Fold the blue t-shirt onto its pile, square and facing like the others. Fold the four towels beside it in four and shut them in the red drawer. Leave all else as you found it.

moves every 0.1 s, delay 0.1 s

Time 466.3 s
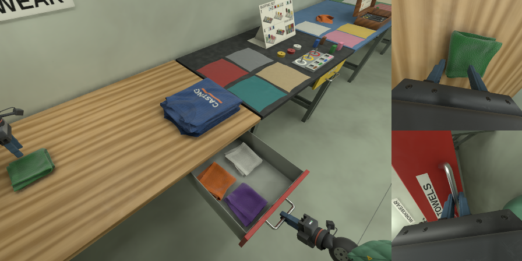C548 R586703314444547568530588464012e691581244 L323657360512598485562481424054e304557251 E500548

L502498499
L502498500
L502498500
hold
hold
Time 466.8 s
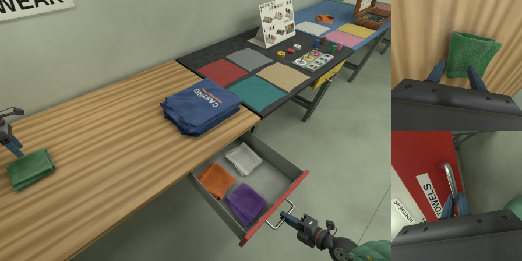C548 R586703314444547568530588464012e691581243 L323657360512598485562481424054e304557251 E500548

hold
L501507499
L502516499
L503522498
L502521499
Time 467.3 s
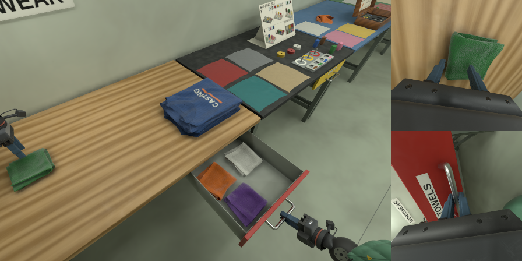C548 R586703314444547568530588464012e691581244 L323661360512598485562481424054e304557253 E500548

L502516499
L501510498
L501507498
L500507499
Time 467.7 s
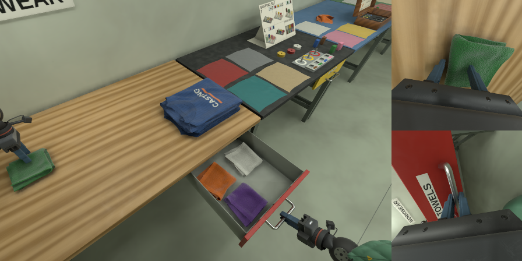C548 R586703313444547568530588464012e691581243 L324668360512598485562481424054e305559255 E500548

L501507500
L501507499500500500496
L502504498
L502503497499500499492
